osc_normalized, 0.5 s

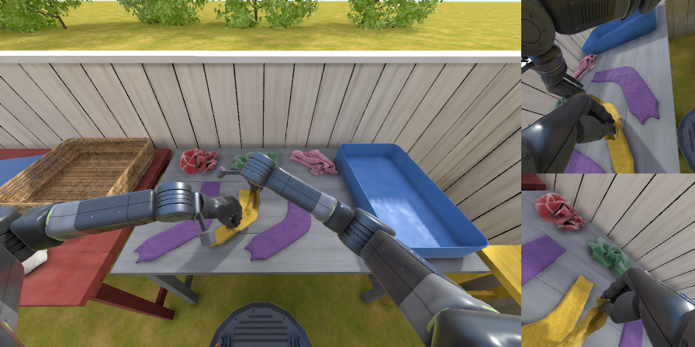R 510 24 889, 0 0 -100, 100 2 0, 0, tips 14 39 124, 22 51 126, 2 48 125, -13 47 121, -28 49 109. L 361 91 888, -1 0 -100, -64 77 1, 0, tips 16 -44 125, 22 -57 127, 3 -52 126, -12 -46 122, -27 -49 109. Base. Head 0 43. Camera 95 1 1386, 70 0 -71, 0 -100 0

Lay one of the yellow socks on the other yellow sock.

[0.013, 0.040, -0.143, 0.000, 0.000, 0.000, 1.00, 0.000, 0.000, 0.000, 0.000, 0.000, 0.000, 0.000, 0.000, 0.000, 0.000, 0.000, 0.000, 0.000, 0.000, 0.000, 0.015, 0.032, -0.143, 0.000, 0.000, 0.000, 0.99, 0.000, 0.000, 0.000, 0.000, 0.000, 0.000, 0.000, 0.000, 0.000, 0.000, 0.000, 0.000, 0.000, 0.000, 0.000, 0.000, 0.000, 0.000, 0.000, 0.000]
